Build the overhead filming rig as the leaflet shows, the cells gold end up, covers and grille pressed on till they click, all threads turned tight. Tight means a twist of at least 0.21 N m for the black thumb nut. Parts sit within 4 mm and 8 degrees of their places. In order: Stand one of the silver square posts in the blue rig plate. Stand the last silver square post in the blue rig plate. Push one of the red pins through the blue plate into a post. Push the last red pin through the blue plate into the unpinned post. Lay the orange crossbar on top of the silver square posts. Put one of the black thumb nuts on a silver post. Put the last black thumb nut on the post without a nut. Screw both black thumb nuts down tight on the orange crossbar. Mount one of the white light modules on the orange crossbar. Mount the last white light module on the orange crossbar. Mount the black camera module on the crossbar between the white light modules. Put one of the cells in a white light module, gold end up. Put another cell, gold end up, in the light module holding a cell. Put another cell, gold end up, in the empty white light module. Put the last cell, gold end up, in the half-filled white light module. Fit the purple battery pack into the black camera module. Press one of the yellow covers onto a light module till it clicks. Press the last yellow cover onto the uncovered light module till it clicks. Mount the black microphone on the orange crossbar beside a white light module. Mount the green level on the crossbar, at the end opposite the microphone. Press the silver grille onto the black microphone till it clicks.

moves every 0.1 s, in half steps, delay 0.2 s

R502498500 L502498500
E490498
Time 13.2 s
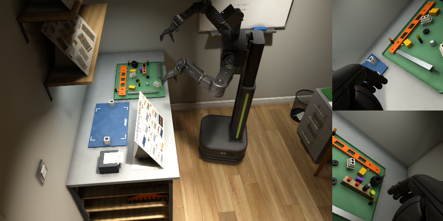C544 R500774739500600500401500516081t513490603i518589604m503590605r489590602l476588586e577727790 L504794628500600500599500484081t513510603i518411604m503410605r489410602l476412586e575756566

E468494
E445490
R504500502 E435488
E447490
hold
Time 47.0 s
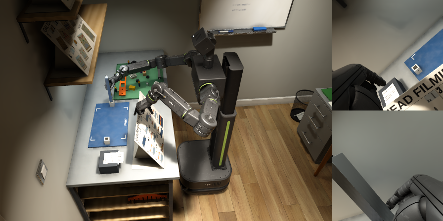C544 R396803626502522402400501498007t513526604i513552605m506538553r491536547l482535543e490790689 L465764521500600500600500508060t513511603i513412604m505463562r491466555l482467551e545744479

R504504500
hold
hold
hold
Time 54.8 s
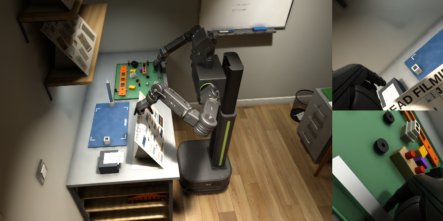C544 R480839732520595524403522493009t513523605i513551606m505537561r492534555l482533549e559756733 L465764522500600500600500508060t513511603i513412604m505463562r491466555l482467551e545744479

Ri495481491r500500498l500500498
Rt504521492m500500497r500500498l500500498
R504494500
R504480498t505520493i493481491m500500498r500500498l500500498
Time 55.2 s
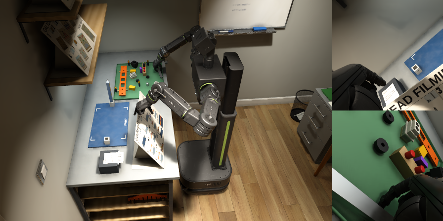C544 R480839732520595524403522494007t512524605i523549605m505537558r492533552l483533547e559756733 L465764522500600500600500508060t513511603i513412604m505463562r491466555l482467551e545744479

R502460496498498500500t505520493m500500498r500500498
R496442494494500502500
R485426485490500501500t507520493m500501498r500501499l500501499
R472414470482502503500
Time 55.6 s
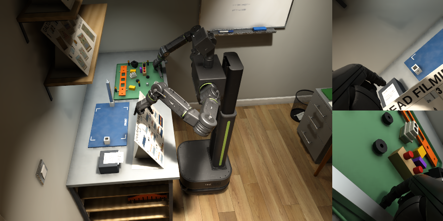C544 R480837732520595523403522493007t513524604i519551606m505537555r492533549l482533544e560755733 L465764522500600500600500508060t513511603i513412604m505463562r491466555l482467551e545744479

R457408453476504504500
R444404440470504504500i499480491r500501499l500501499
R433406429466506505500
R427408422462506505500i501482492
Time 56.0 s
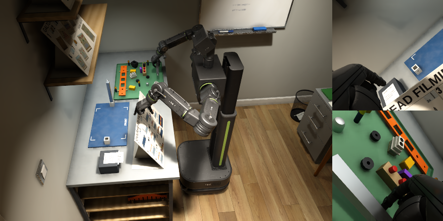C544 R477825728519597516402520493008t516524604i518551606m505538553r492534548l482534544e561754733 L465764522500600500600500508060t513511603i513412604m505463562r491466555l482467551e545744479

R426414420462506505500
R427418422464506505500t498520493i503483493r499501499
R433426427466506505500
R441432433469504506500t497519493i503482493
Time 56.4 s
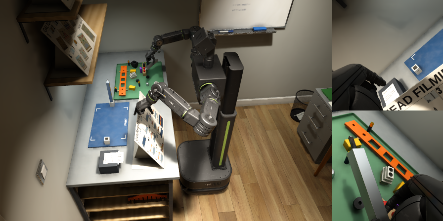C544 R465811716516599496402516492007t520525604i513551605m505538553r492535548l482535543e554757733 L465764522500600500600500508060t513511603i513412604m505463562r491466555l482467551e545744479

R450440444474504504500
R457448453478504504500
R467456461482504503500
R474464468486504503500t498518494i504480492
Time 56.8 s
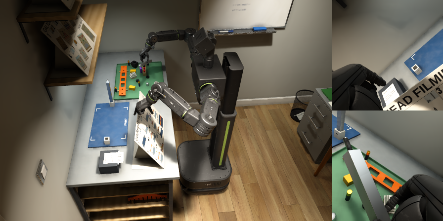C544 R455800704514597478401512492007t518525604i513552605m505538553r491536547l482535543e545761733 L465764522500600500600500508060t513511603i513412604m505463562r491466555l482467551e545744479

R484474477490502503500
R491484487
Ri498479491
Rt506518493i496479490
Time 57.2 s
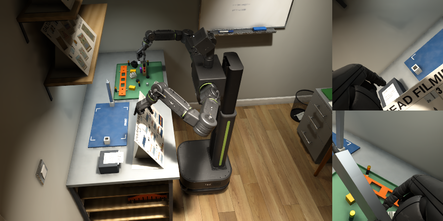C544 R450794699512595470401511493007t515525604i519552606m505538553r491536547l482535543e539762732 L465764522500600500600500508060t513511603i513412604m505463562r491466555l482467551e545744479

hold
Rt506520493i503482492
B500500501
B500504509
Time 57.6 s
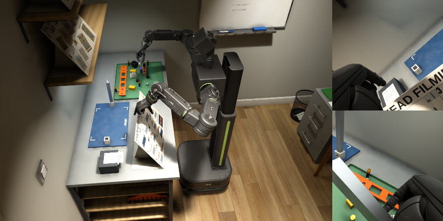C544 R449793698511594469401510493008t514524604i514551605m505538553r491536547l482535543e539763732 L465764522500600500600500508060t513511603i513412604m505463562r491466555l482467551e545744479

B500510523
B499517540
Rt501519493 B499523554
B499528565
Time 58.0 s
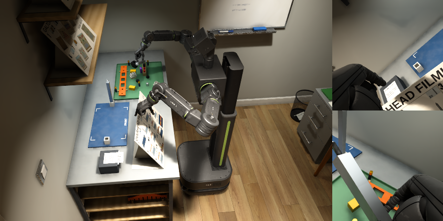C544 R446793694512594468401510490007t516524604i513551605m505538553r491536547l482535543e535763729 L467764518500600500599500510060t513511603i513412604m505463562r491466555l482467551e549744476

B499531570
B498531571
Rt500519493i504481492 B498528567
R503496503500500500500 B498524559
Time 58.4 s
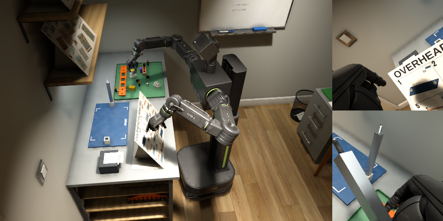C544 R435793657518594472404510473007t516525604i513552605m505538553r491536547l482535543e516763709 L486764488500600500596500528060t513511603i513412604m505463562r491466555l482467551e574744463

R502498505 B499520546
Ri497480491 B500513530
Rt507517494i495480491 B500506513
Rt510517494i498480491
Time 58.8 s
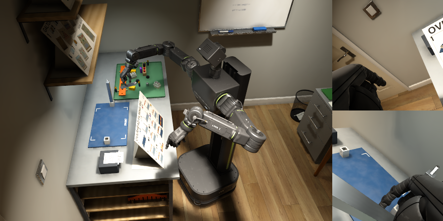C544 R430793622522594475410510457005t510526603i522550605m505538553r491536547l482535543e501763687 L510764464500600500590500544060t513511603i513412604m505463562r491466555l482467551e600744454

Ri504482493
Rt503520493i502481492
hold
Ri497480491
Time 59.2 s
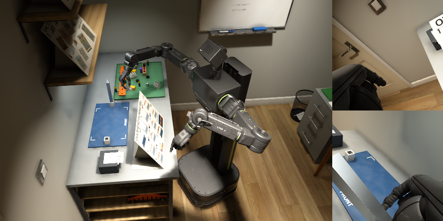C544 R429793617523594476411510455007t515524604i519551606m505538553r491536547l482535543e499763684 L513764461500600500589500546060t513511603i513412604m505463562r491466555l482467551e604744453

Rt506519493i495479490
Ri497479491
Ri504482493
Rt500519494i502482493
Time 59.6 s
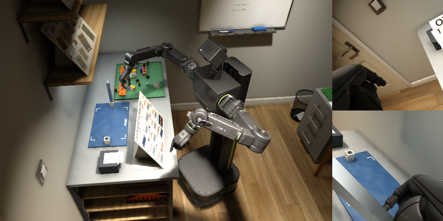C544 R430793617523594476411510455007t515525604i513551605m505538553r491536547l482535543e499763684 L513764461500600500589500546060t513511603i513412604m505463562r491466555l482467551e604744453

Ri499480491
hold
Rt499519493i502481492
Rt501520493i497480491
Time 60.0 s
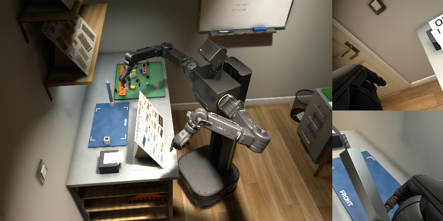C544 R429793617523594476411510455007t518525604i515551605m505538553r491536547l482535543e499763684 L513764461500600500589500546060t513511603i513412604m505463562r491466555l482467551e604744453

R497498489496502500500t505519493i496479490
R490500468487504498500t507519493i498480491
R481500441477508497500i503482493
R470500417469512495500t500519493i501481492
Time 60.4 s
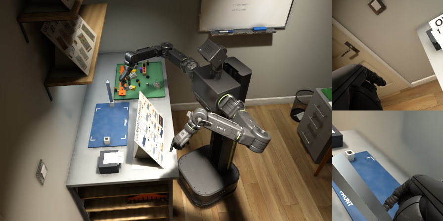C544 R429793617523594475411510455007t515524604i513551605m505538553r491536547l482535543e499763684 L513764461500600500589500546060t513511603i513412604m505463562r491466555l482467551e604744453

R464500399461514493500i497479490
R459498387456516493500
R457496379454518494500
R457494374452518493500t504520493i502482492
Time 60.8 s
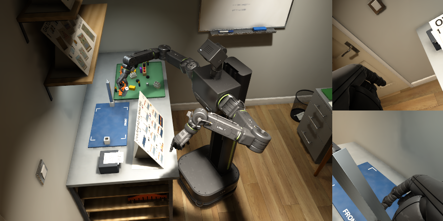C544 R425793606524589461409506459007t515525604i518551606m505538553r491536547l482535543e493765679 L513764461500600500589500546060t513511603i513412604m505463562r491466555l482467551e604744453

R455494373452520493500
R456494372452520493500t501520493i502482493
R456496372452520493500
R456498372452520493500e452538419
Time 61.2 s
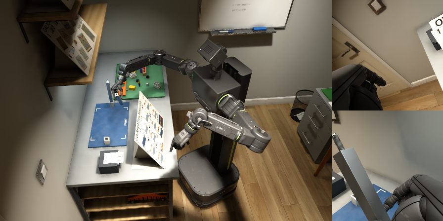C544 R418792585523575438406500466008t518524604i516551605m505538553r491536547l482535543e485771671 L513764461500600500589500546060t513511603i513412604m505463562r491466555l482467551e604744453

R456500372452520493500t499519493i502481492e456538415
R458504373453520491500
R459508378453520491500
R464516387454520492500
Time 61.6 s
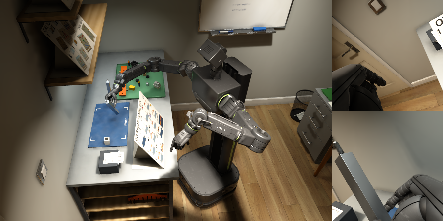C544 R410792564518556419403498477007t518525604i513552605m505538553r491536547l482535543e478777659 L513764461500600500589500546060t513511603i513412604m505463562r491466555l482467551e604744453

R469526403459518492500
R474536419465516493500t499518494
R482544443471514494500
R489548465481510497500
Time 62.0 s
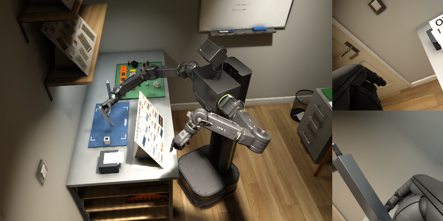C544 R403793545512533406401498487007t517525604i513552605m505538553r491536547l482535543e473784644 L513764461500600500589500546060t513511603i513412604m505463562r491466555l482467551e604744453

R495546484487506498500
R498538495
R500526500
hold
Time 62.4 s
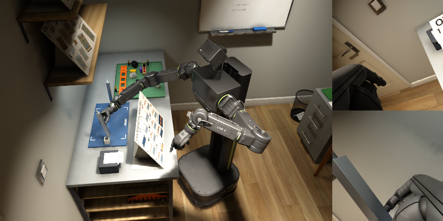C544 R401800538507521403400499492007t515525604i513552605m505538553r491536547l482535543e473792636 L513764461500600500589500546060t513511603i513412604m505463562r491466555l482467551e604744453

R504504502500502500500
hold
hold
hold
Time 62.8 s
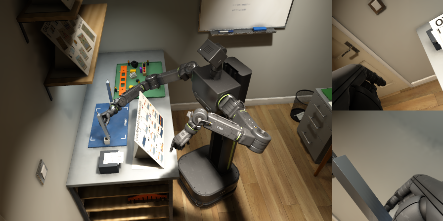C544 R400803537507520402400500493007t515525604i513552605m505538553r491536547l482535543e474795634 L513764461500600500589500546060t513511603i513412604m505463562r491466555l482467551e604744453

Rt500519493i504480492
hold
R502496501499500502500
Rt506518494i495481491
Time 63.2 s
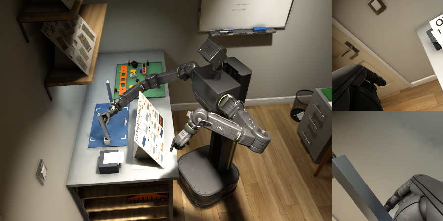C544 R400803538506520402400500494007t514525604i516552606m505538553r491536547l482535543e474794635 L513764461500600500589500546060t513511603i513412604m505463562r491466555l482467551e604744453

R502494501498498504500t511517495i493481491
R502492501497498505500t514517495i497481491
R502490501496498507500t511519493i502482492
R502490501497498510500
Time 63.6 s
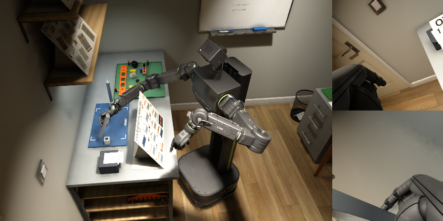C544 R400803537506520402400499493007t509525604i514551605m505538553r491536547l482535543e474795634 L513764461500600500589500546060t513511603i513412604m505463562r491466555l482467551e604744453

R502494501496498512500t500521492i503483493
R502494501495498511500
R502498501495498509500t497519494
R502500501496498507500
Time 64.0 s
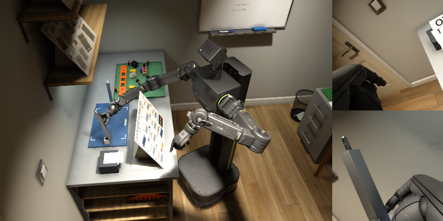C544 R400802537507519402401494492007t519525604i513551605m505538553r491536547l482535543e476798633 L513764461500600500589500546060t513511603i513412604m505463562r491466555l482467551e604744453

R502500501496498507500
R502500501
hold
hold
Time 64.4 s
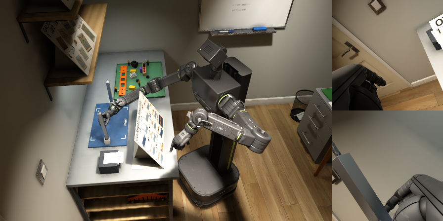C544 R400802537507517402401489491007t515525604i513551605m505538553r491536547l482535543e477802630 L513764461500600500589500546060t513511603i513412604m505463562r491466555l482467551e604744453

hold
hold
Rt500519493i504481492
hold
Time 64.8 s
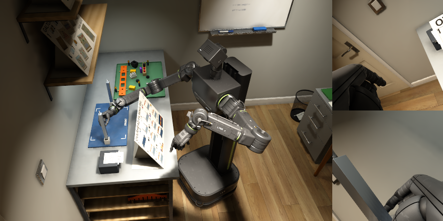C544 R400802537507516402401488491007t515525604i513551605m505538553r491536547l482535543e478803629 L513764461500600500589500546060t513511603i513412604m505463562r491466555l482467551e604744453

R503496504
hold
Rt508517494i495481491
Rt511517494i495480491
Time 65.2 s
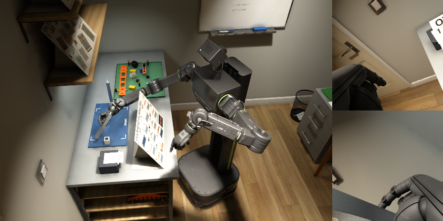C544 R400802537507516402401488491005t509526604i522550605m505538553r491536547l482535543e478803629 L513764461500600500589500546060t513511603i513412604m505463562r491466555l482467551e604744453

hold
Ri502482493
hold
Rt499519494i503484494
